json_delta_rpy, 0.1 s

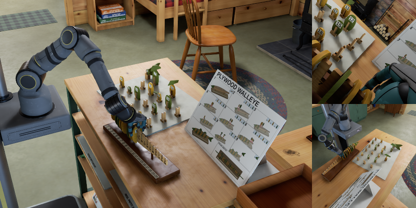R 389 -314 87, -1 12 -99, 99 16 1, 28, tips 12 11 104, 13 65 105, 6 38 53. Base. Camera -118 -1549 1059, 36 76 -53, 90 -43 0

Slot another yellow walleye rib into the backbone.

{"arm": {"grip": 0.40, "thumb": {"thumb_x": 0.0, "thumb_y": -1.8, "thumb_z": 0.1}, "index": {"index_x": -0.1, "index_y": 2.4, "index_z": 0.1}}}
